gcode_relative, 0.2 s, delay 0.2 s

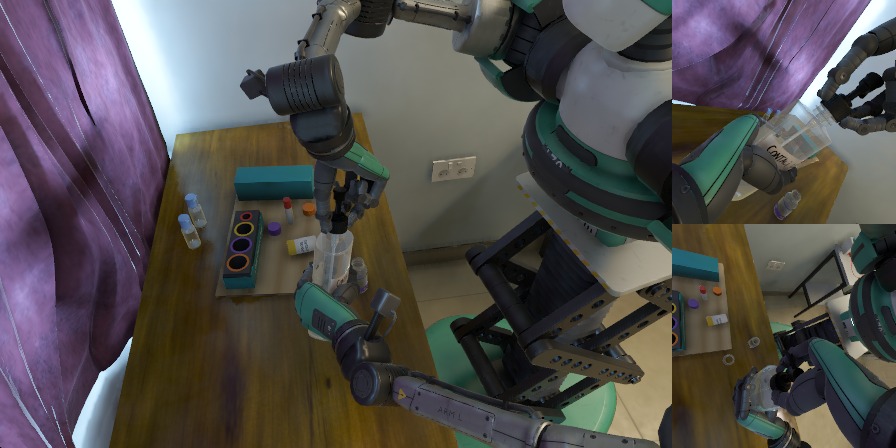R 450 -12 1056, 26 21 -94, -81 -49 -33, 23, tips 14 25 124, 23 63 125, 5 64 125, -10 43 56, -22 42 51. L 463 -21 946, -42 -86 -30, -87 47 -12, 11, tips 15 -24 123, 22 -54 125, 5 -45 121, -13 -49 121, -28 -73 109. Base. Camera 548 428 1508, -15 -68 -72, -96 27 -6

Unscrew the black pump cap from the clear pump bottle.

T1 G91 G1 X-0.2 Y-0.4 Z-0.3 A-0.1 B-0.2 C0.5 S7.9
T2 G91 G1 X0.0 Y0.9 Z-0.1 A0.0 B0.0 C0.0 S0.0
T2 M100 (index) 0.4 -3.8 1.0
T2 M100 (little) -0.1 2.1 0.0
